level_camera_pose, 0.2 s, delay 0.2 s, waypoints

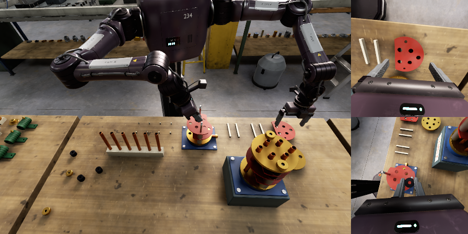R 71 514 459, 48 87 10, 21 -1 -98, 24. L 540 667 532, 0 100 -7, 100 0 -5, 110. Base. Camera 736, -3 75 67, 100 4 0
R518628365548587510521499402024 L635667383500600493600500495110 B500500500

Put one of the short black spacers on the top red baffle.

R522629364549587512524500403000 L635666383500600493600500494110
